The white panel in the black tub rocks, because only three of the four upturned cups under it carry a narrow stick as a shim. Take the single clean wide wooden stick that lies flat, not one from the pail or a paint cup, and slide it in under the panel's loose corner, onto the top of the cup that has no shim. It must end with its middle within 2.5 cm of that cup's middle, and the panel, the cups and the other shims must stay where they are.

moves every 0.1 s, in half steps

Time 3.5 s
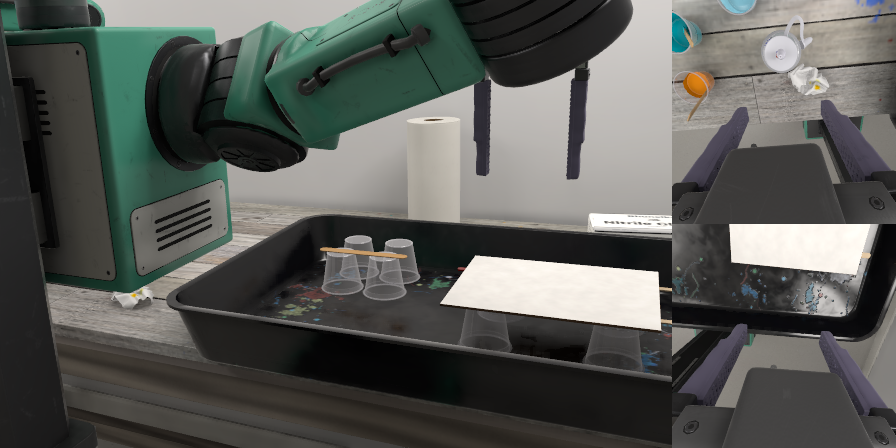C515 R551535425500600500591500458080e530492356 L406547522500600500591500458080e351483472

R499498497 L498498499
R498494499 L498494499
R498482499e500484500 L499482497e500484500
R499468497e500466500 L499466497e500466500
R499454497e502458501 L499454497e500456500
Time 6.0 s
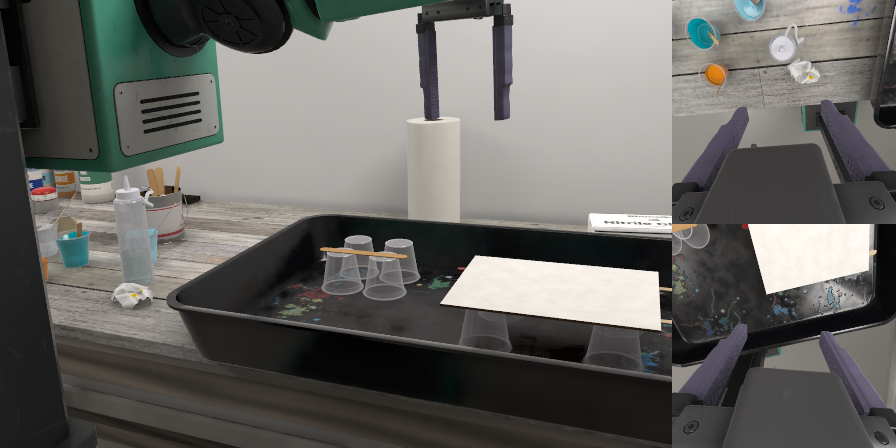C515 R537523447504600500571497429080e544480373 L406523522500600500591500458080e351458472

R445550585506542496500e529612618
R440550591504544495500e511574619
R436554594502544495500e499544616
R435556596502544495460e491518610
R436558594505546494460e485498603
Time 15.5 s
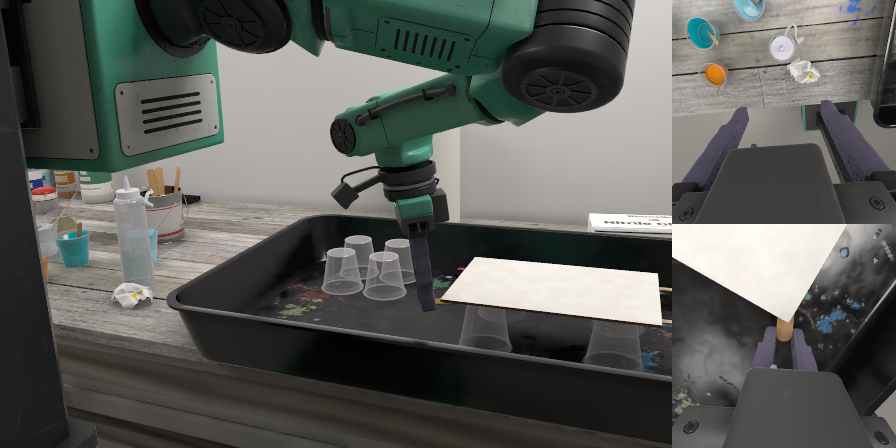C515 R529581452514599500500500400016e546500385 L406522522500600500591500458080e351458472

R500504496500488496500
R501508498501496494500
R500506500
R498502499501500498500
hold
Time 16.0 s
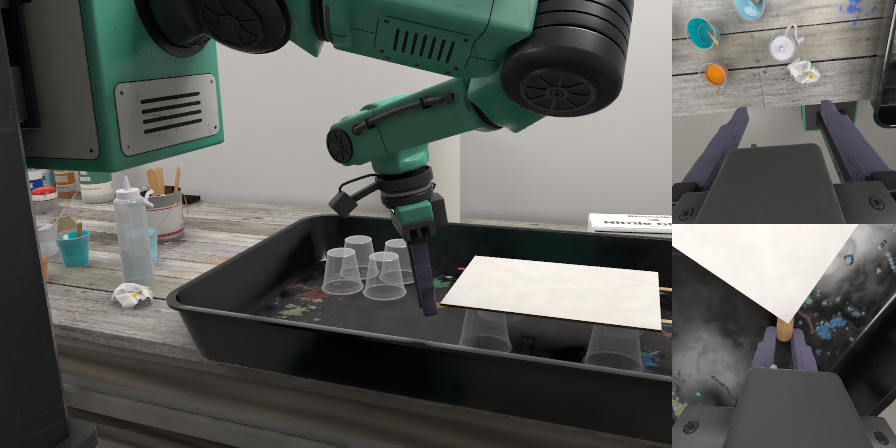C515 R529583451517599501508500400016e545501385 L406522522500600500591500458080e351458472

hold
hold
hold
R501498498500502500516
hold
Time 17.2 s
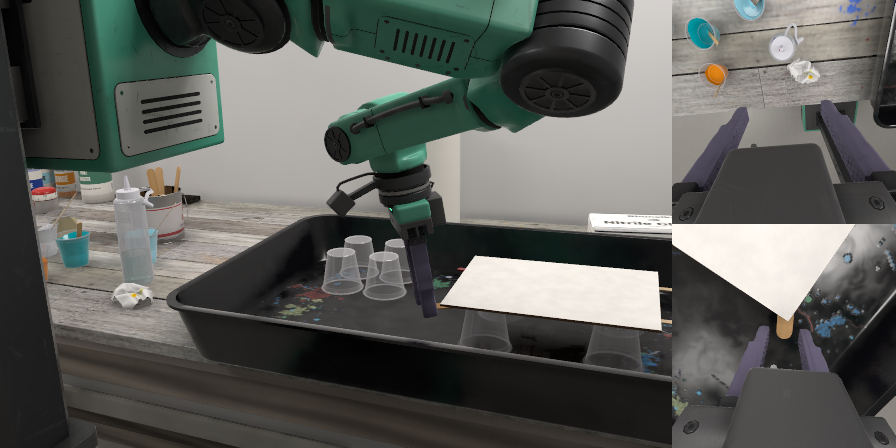C515 R528582451517599501507500400032e545501385 L406522522500600500591500458080e351458472

R478460499
R478450510500500500540e505490513
R476444524500500500540
R480448535500500500540
R488458541500500500515
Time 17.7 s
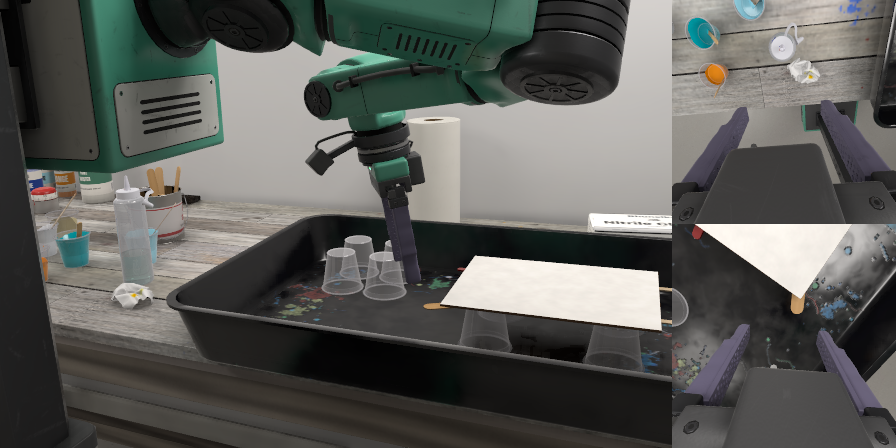C515 R522569456517599502507500400074e546500390 L406522522500600500591500458080e351458472

R494472532
R498486514
hold
hold
hold
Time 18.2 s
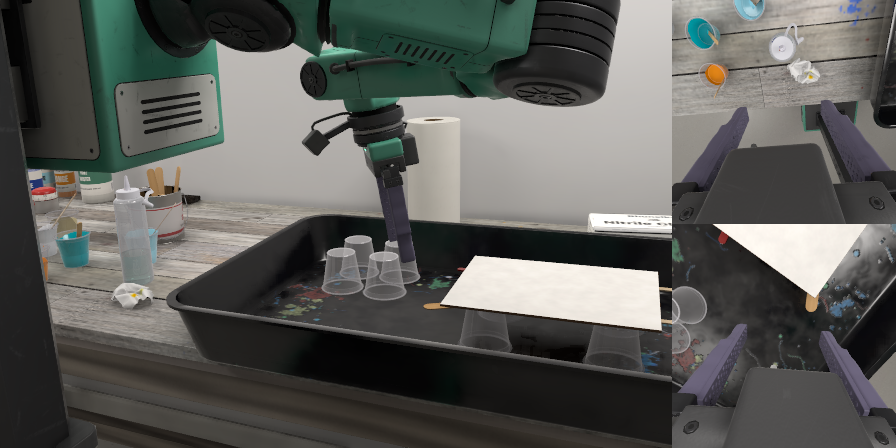C515 R522565461517599501507500400080e546501394 L406522522500600500591500458080e351458472

hold
hold
hold
hold
hold
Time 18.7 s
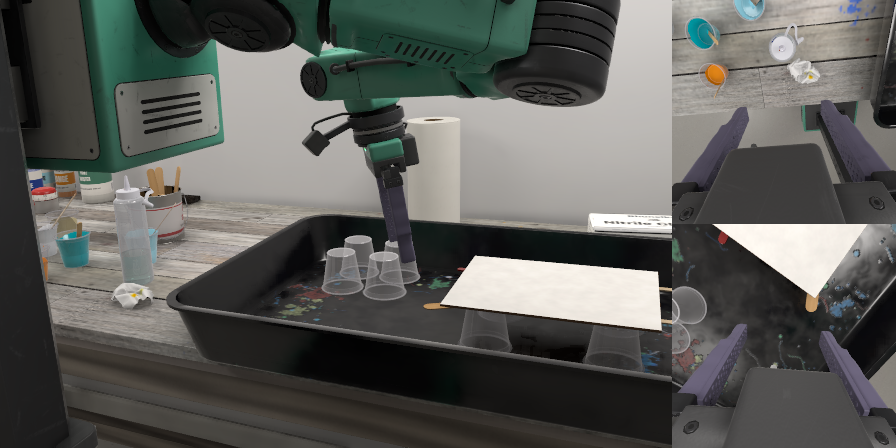C515 R522565461517599501507500400080e546501394 L406522522500600500591500458080e351458472

hold
hold
hold
hold
hold
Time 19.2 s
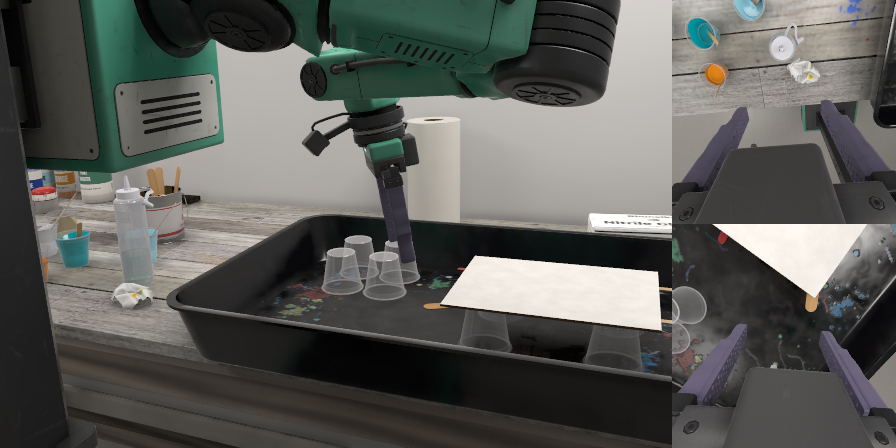C515 R522565460517599501507500400080e546501394 L406522522500600500591500458080e351458472

done
